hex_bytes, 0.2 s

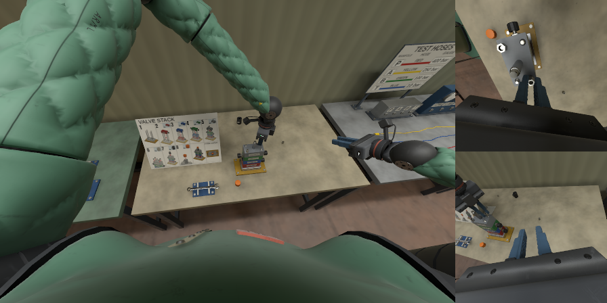R 450 489 388, -38 57 72, 88 0 47, 20. L 161 595 468, 0 100 0, 34 0 94, 12. Base. Head 1 55. Camera 808, 0 82 57, 100 1 0

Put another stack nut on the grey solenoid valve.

8007FD7FA800800800D10802805826800800800FFB800800800800800
